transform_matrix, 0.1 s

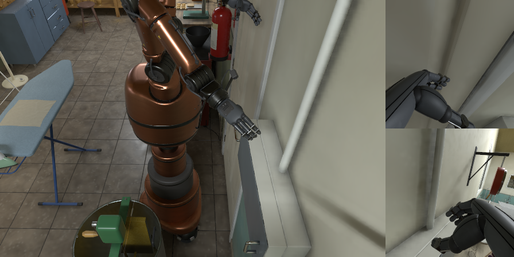R 337 -557 1545, 71 -9 -70, 15 -95 27, 47, tips 13 9 104, 18 69 105, 3 68 105, -10 69 102. L 372 -72 1671, 18 -85 -49, -93 -30 19, 81, tips 13 10 103, 18 -89 104, 3 -89 105, -11 -90 102. Camera 170 -1133 2089, -1 72 -69, 100 1 0
right matrix: 0.685 0.149 0.713 0.337 0.300 -0.950 -0.089 -0.557 0.664 0.275 -0.695 1.545; gripper: 0.047; thumb: 0.013 0.009 0.104; index: 0.018 0.069 0.105; middle: 0.003 0.068 0.105; ring: -0.010 0.069 0.102
left matrix: 0.307 -0.934 0.181 0.372 -0.424 -0.305 -0.853 -0.072 0.852 0.185 -0.489 1.671; gripper: 0.081; thumb: 0.013 0.010 0.103; index: 0.018 -0.089 0.104; middle: 0.003 -0.089 0.105; ring: -0.011 -0.090 0.102

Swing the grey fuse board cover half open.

right matrix: 0.693 0.143 0.706 0.322 0.271 -0.960 -0.071 -0.603 0.668 0.240 -0.704 1.523; gripper: 0.036; thumb: 0.013 0.021 0.103; index: 0.018 0.063 0.104; middle: 0.003 0.067 0.104; ring: -0.010 0.067 0.102
